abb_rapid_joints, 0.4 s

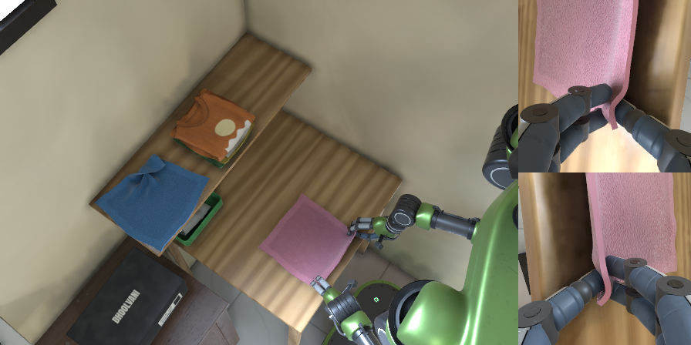R joints -9 -34 108 14 -67 -10, 333 -126 826, 70 33 -63, 67 0 75, 0, tips 0 -6 147, 12 7 148, -12 7 147. L joints -26 -32 108 9 -65 11, 335 88 828, 72 -29 -64, -67 0 -75, 0, tips 0 11 146, 12 -3 148, -12 -3 148. Torso joints 738. Base. Camera 188 499 2493, 29 -34 -90, -81 -58 -4
T_ROB_R: MoveAbsJ [-8.7,-33.5,108.2,14.5,-66.7,-9.6], vmax, fine, tool0;
T_ROB_R: g_MoveTo 0.0;
T_ROB_R: Set_thumb [0.0,-6.1,146.7];
T_ROB_R: Set_index [11.5,6.5,147.8];
T_ROB_R: Set_middle [-11.5,6.5,147.2];
T_ROB_L: MoveAbsJ [-25.7,-31.8,108.0,9.4,-64.5,11.0], vmax, fine, tool0;
T_ROB_L: g_MoveTo 0.0;
T_ROB_L: Set_thumb [0.0,10.7,146.3];
T_ROB_L: Set_index [11.5,-2.5,147.5];
T_ROB_L: Set_middle [-11.5,-2.7,147.7];
Set_torso [737.8];
Set_base [0.0,0.0,0.0];

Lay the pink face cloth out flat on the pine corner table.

T_ROB_R: MoveAbsJ [-8.3,-33.3,108.3,14.5,-67.1,-10.0], vmax, fine, tool0;
T_ROB_R: Set_thumb [0.0,-2.2,142.7];
T_ROB_R: Set_index [11.5,4.0,144.3];
T_ROB_R: Set_middle [-11.5,5.5,144.7];
T_ROB_L: MoveAbsJ [-25.7,-31.5,108.0,9.4,-64.9,11.1], vmax, fine, tool0;
T_ROB_L: Set_thumb [0.0,6.2,142.8];
T_ROB_L: Set_index [11.5,-2.5,145.0];
T_ROB_L: Set_middle [-11.5,-2.6,145.2];
